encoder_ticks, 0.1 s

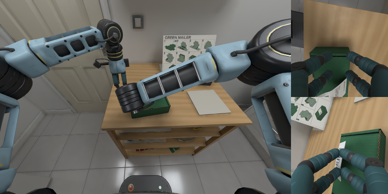R joints 119 7 -110 113 -112 98 93, 478 -34 169, 73 -34 -59, -68 -30 -67, 0, tips 19 -6 130, 19 7 130, -19 9 130, -19 -5 130. L joints 108 29 -95 82 -75 96 64, 517 119 184, 0 0 -100, 98 19 0, 21, tips 19 19 131, 19 -19 131, -19 -19 131, -19 19 131. Torso joints 660. Base. Head 0 47. Camera 134 1 500, 68 0 -73, 0 -100 0
3403,2126,800,3329,776,3164,3112,0,19,-6,130,19,7,130,-19,9,130,-19,-5,130,3282,2377,966,2982,1199,3140,2777,21,19,19,131,19,-19,131,-19,-19,131,-19,19,131,660,0,0,2048,2047,2583

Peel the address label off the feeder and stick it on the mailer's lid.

3401,2128,801,3329,779,3161,3102,0,19,-5,130,19,4,129,-19,6,129,-19,-3,129,3282,2377,966,2982,1199,3140,2777,22,19,19,131,19,-19,131,-19,-19,131,-19,19,131,660,0,0,2048,2048,2583
